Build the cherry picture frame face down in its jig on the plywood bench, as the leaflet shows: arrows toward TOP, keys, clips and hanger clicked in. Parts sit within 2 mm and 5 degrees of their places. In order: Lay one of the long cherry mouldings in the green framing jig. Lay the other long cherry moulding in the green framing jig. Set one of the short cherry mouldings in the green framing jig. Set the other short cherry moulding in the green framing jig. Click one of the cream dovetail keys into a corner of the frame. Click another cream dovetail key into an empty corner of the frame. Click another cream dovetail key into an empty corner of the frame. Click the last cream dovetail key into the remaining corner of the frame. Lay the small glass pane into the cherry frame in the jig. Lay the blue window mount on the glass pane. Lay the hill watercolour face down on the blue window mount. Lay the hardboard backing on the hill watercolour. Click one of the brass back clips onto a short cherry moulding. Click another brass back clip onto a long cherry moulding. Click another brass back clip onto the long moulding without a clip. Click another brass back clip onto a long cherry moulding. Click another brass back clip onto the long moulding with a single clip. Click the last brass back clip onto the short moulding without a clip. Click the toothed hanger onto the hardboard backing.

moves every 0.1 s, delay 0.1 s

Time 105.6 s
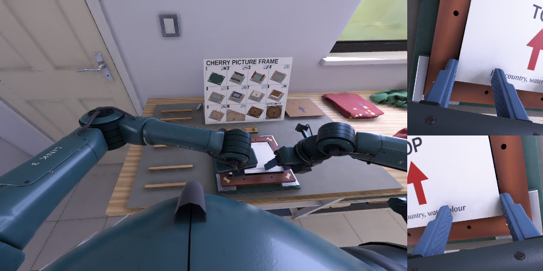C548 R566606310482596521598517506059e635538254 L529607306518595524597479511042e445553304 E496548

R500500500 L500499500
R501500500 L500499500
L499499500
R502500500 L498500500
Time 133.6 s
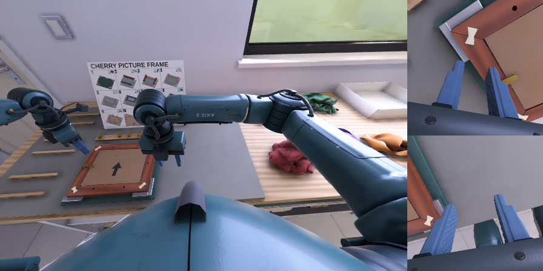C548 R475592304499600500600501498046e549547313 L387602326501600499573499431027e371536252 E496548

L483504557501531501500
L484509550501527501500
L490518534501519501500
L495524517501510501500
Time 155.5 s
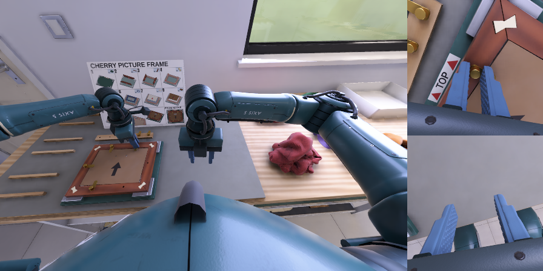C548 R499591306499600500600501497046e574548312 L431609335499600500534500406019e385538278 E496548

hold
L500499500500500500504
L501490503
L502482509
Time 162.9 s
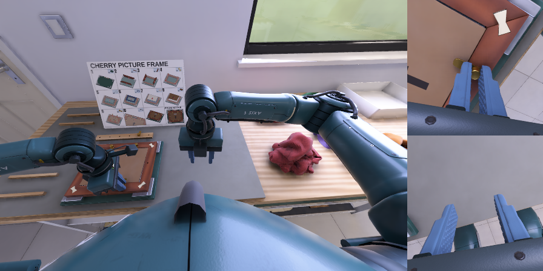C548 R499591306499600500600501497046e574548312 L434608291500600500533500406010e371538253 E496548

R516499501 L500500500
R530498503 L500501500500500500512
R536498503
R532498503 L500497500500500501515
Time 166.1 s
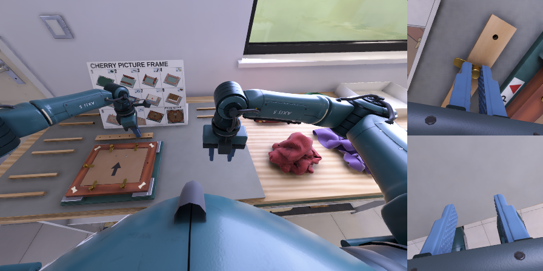C548 R515590308499600500600501497046e590547307 L424615355500600500534500406010e396543288 E496548

L500483500
L501469498500498500500
L506463488500487500500
L514467476500474500500e486481489
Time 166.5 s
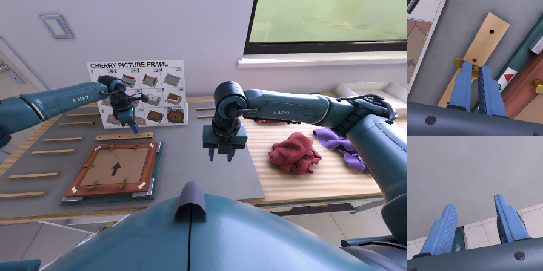C548 R515590308499600500600501497046e590547307 L424606354500600500537500407010e395540287 E496548

L520479465499462500500
L523493459499455500500
L525500456499452500500
L525501455499451500500
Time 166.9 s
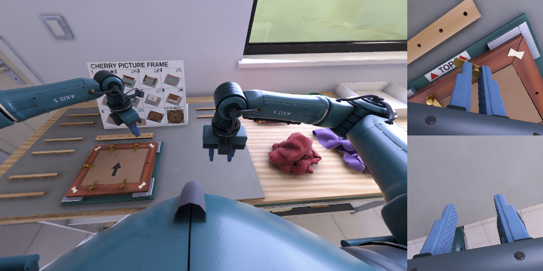C548 R515591308499600500600501497046e590547307 L433599339499600500582501442010e388535282 E496548

L526501455499451500500
L526502455500450500500e493498493
L524506459500454500500
L516516472499468499500
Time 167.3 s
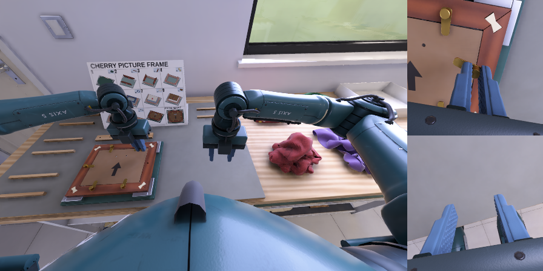C548 R515590308499600500600501497046e590547307 L444599320499600501599501510010e385534278 E496548

L509522485499483499500
L504515494500493500500
hold
hold
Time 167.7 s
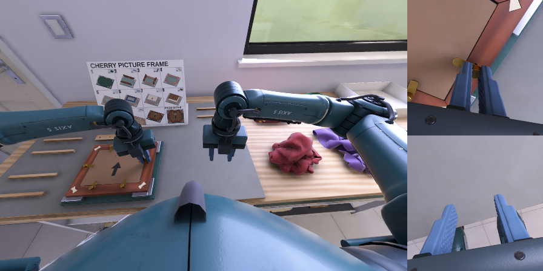C548 R515590308499600500600501497046e590547307 L448606314499600500594501533010e385537277 E496548

hold
L499502500
L499503500499501500500
L500503500
L500503500500501500500
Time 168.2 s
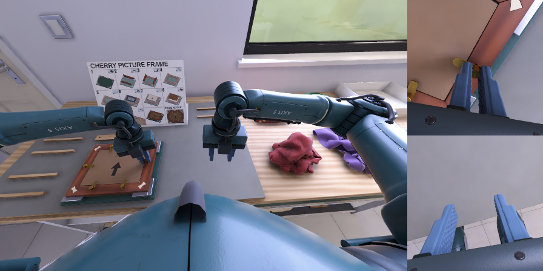C548 R515590308499600500600501497046e590547307 L447606314499600499595501533010e385538277 E496548

L500504500
L500504500
hold
hold
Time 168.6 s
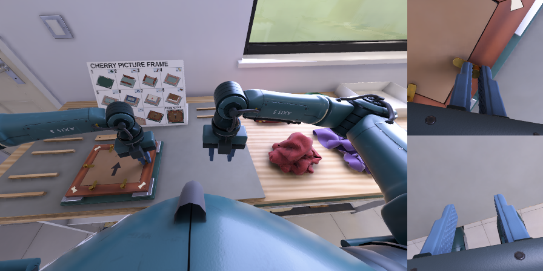C548 R515590308499600500600501497046e590547307 L448608314499600499595501532010e385538278 E496548

hold
L500503500
L500506500
L500509500
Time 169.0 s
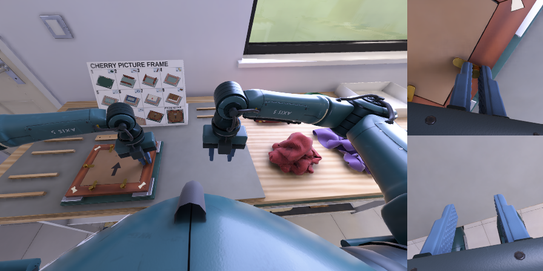C548 R515590308499600500600501497046e590547307 L448609314499600500595501532010e385539278 E496548

L500512500
L499512500
R500501501 L499511500
L499505500
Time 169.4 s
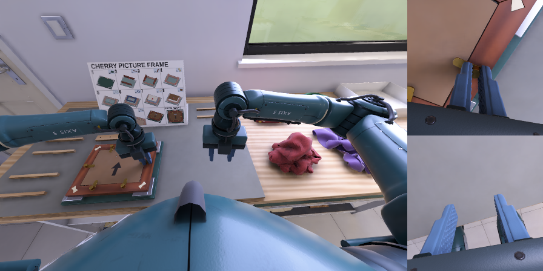C548 R515590308499600500600501497046e589547308 L448609315499600500595501532010e385539278 E496548

L499499500
L499498500
L500498500
hold
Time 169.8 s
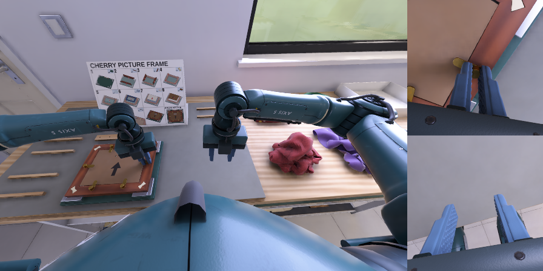C548 R515590308499600500600501497046e590547307 L448609314499600499595501532010e385539277 E496548

hold
L500500500
L500500500500500500513
L500500500
hold
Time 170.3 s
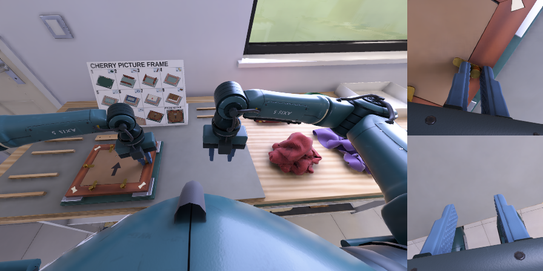C548 R515590308499600500600501497046e590547307 L448609314499600500595501532018e385539278 E496548

hold
L500499500
L500490500
L500481500
L500478500
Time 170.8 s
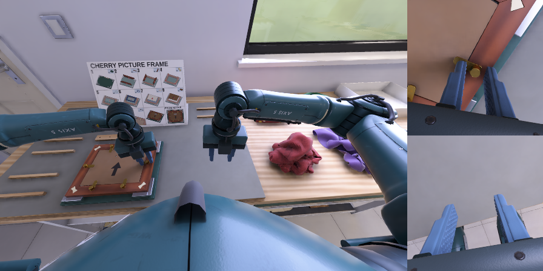C548 R515590308499600500600501497046e590547307 L448607314499600499595501532023e385538277 E496548

L500481499
L500488500
hold
hold
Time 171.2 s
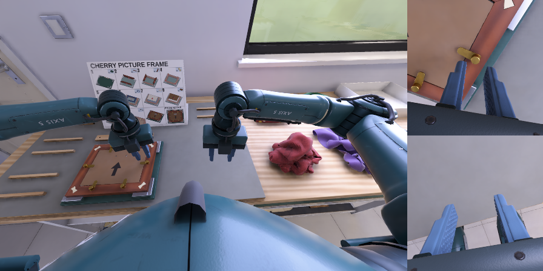C548 R515590308499600500600501497046e590547307 L448599314499600500595501532023e384535277 E496548

hold
hold
B500502500
B500505500
B500508500
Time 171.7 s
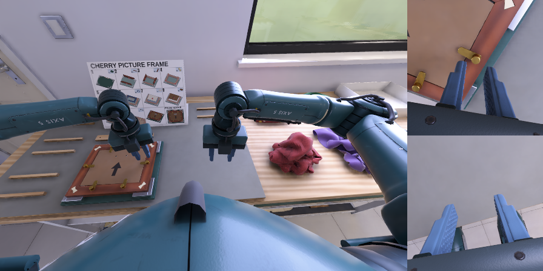C548 R515590308499600500600501497046e590547307 L447599314499600499595501532023e384535277 E496548

B500510500
B500512500
B500514500
B500517500
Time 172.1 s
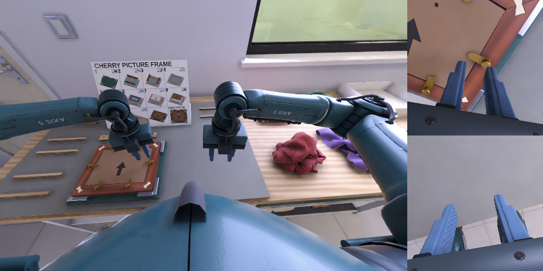C548 R515590308499600500600501497046e590547307 L447599314499600499595501532023e385535277 E496548

B500519500
B499521499
B499523499
B500526500
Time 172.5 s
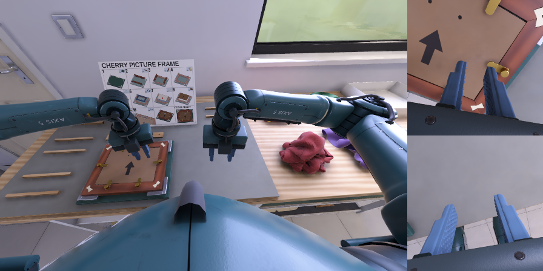C548 R515590308499600500600501497046e591547307 L448599314499600499595501532023e385535277 E496548

L500500500 B500528500
B500529500
B500530500
B500532500
